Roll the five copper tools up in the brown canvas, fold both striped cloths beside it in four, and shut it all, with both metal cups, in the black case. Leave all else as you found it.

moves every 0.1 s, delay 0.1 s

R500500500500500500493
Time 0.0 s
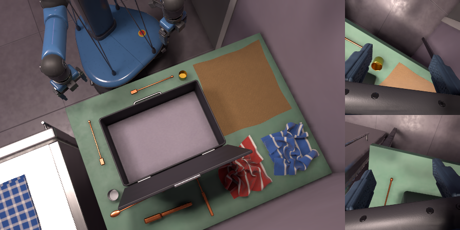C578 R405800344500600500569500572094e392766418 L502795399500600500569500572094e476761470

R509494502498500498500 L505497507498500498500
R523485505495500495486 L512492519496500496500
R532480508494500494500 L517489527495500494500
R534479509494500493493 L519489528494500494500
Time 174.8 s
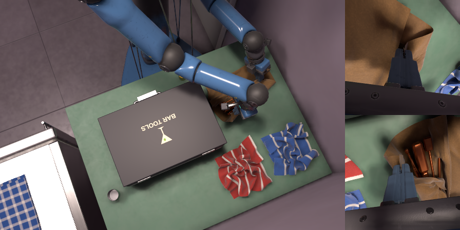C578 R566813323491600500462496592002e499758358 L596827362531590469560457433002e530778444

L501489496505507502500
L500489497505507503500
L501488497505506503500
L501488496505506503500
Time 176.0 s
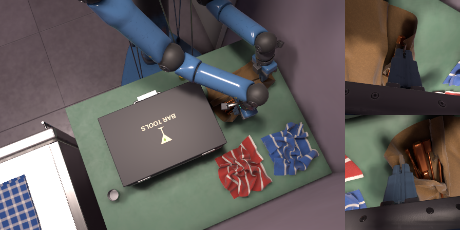C578 R566813323491600500462496592002e499758358 L597819359520595477551470419002e537781434

R498503497 L504499489504502504500
R498503497501500499500 L504499489504502503500
R498503497501500499500 L503499489504502503500
R498502497501500499500 L503498490503502503500
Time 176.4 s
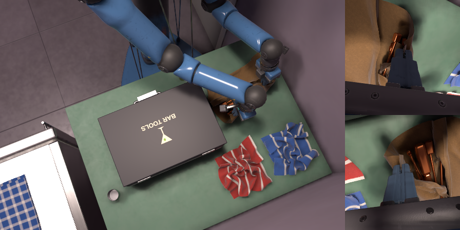C578 R565815321492600501462496592002e498759357 L598819354514597483550478416002e543782426

R498502497500500498500 L503498490503502504500
R498502498 L503498489504502504500
R498503498500500499500 L504498489504502503500
R498503497501500499500 L504499489504502503500
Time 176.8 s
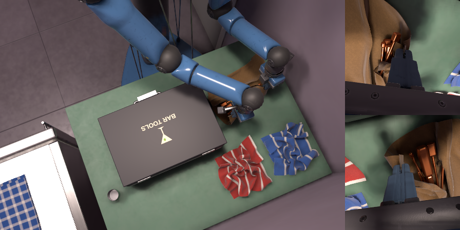C578 R564816320494600501462497592002e497760357 L600818349509599488548485413002e549781418

R498503497 L503499489503502504500
R498502497 L502498490503502503500
L502499495
R499500500500500499500
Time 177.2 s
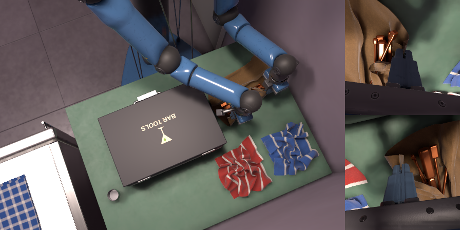C578 R563817319495600502462496592002e496760356 L601818345504600492546491412002e553781412

L500499500
hold
hold
hold
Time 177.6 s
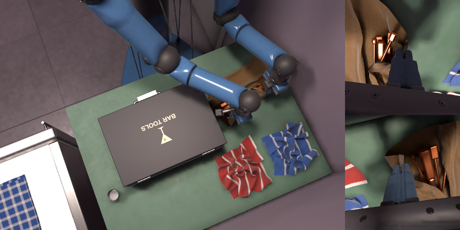C578 R563817319496600502462497592002e496761357 L601817345505600492546491412002e553781412

hold
hold
hold
hold
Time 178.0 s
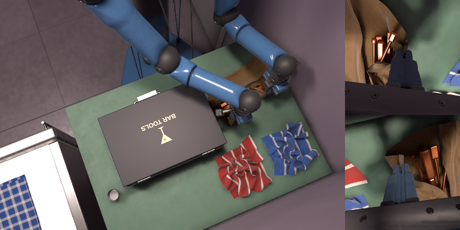C578 R563817319496600502462497592002e496761357 L601817345505600492546491412002e553781412

L499502496500502501500
L498504492500504501500
L498504490500504500500
L498504490500504500500
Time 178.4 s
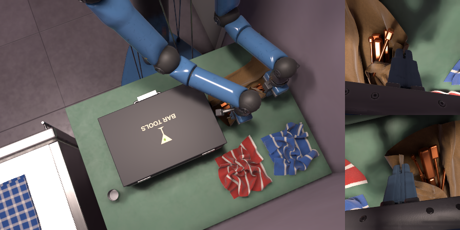C578 R563817319496600502462497592002e496761357 L600819342503600492542491410002e554780411

L498504490500504500500
L498505490500503500500
L499507492
L500510494
